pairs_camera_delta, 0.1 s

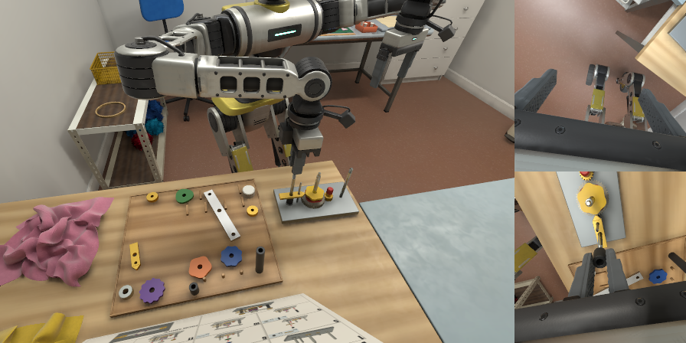R 90 -14 606, -2 71 70, 16 70 -70, 17. L 363 -259 719, -2 71 71, -84 37 -40, 110. Base. Camera 571, 2 -71 -71

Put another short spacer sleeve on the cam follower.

R: position x=+0 y=+1 z=+1 rotation rx=-0.1 ry=+0.0 rz=+0.0 grip=-17 | L: position x=+0 y=+0 z=+0
